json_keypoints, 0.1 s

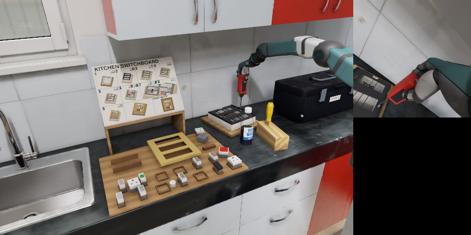R 9 -816 262, -2 -19 -98, -8 -98 19, 37, tips 14 21 124, 20 73 125, 3 72 125. Base. Camera 871 258 652, -34 -84 -42, -92 40 -6
{"arm": {"points": [10.8, -793.4, 379.9, 10.7, -788.1, 256.7, 6.4, -843.6, 267.3], "thumb": [13.8, 20.9, 124.2], "index": [19.9, 72.5, 125.2], "middle": [3.4, 72.5, 124.9]}, "base": [0.0, 0.0, 0.000]}

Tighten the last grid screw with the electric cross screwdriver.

{"arm": {"points": [10.9, -794.1, 375.0, 10.1, -795.1, 253.2, 6.9, -835.9, 260.7], "thumb": [16.5, 50.8, 115.3], "index": [20.1, 53.1, 120.2], "middle": [4.0, 62.2, 122.1]}}
